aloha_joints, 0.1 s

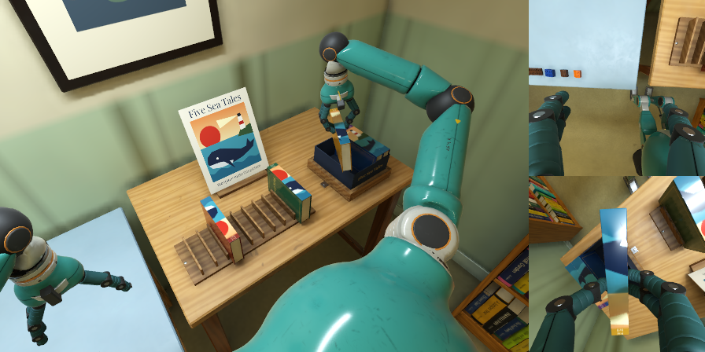R joints 135 91 -84 91 105 -114 -28, 482 -408 247, -10 -15 -98, 53 83 -17, 22, tips 0 -19 145, 12 20 146, -12 20 146. L joints 143 110 -82 123 -60 106 -42, 359 344 240, 0 0 -100, 0 -100 0, 126, tips 0 75 145, 12 -74 147, -12 -74 147. Torso joints 354. Base. Camera -28 170 783, 61 -37 -70, -56 -83 -5
[2.494, 1.913, -1.436, 2.153, -1.051, 1.857, -0.733, 1.00, 0.000, 0.075, 0.145, 0.012, -0.074, 0.147, -0.012, -0.074, 0.147, 2.357, 1.592, -1.462, 1.586, 1.825, -1.992, -0.484, 0.17, 0.000, -0.019, 0.145, 0.012, 0.020, 0.146, -0.012, 0.020, 0.146, 0.354, 0.000, 0.000, 0.000]

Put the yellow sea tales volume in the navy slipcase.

[2.493, 1.913, -1.437, 2.154, -1.051, 1.856, -0.734, 1.00, 0.000, 0.075, 0.145, 0.012, -0.074, 0.147, -0.012, -0.074, 0.147, 2.338, 1.618, -1.460, 1.524, 1.771, -2.019, -0.947, 0.06, 0.000, 0.004, 0.134, 0.012, 0.002, 0.140, -0.012, 0.002, 0.139, 0.354, 0.000, 0.000, 0.000]
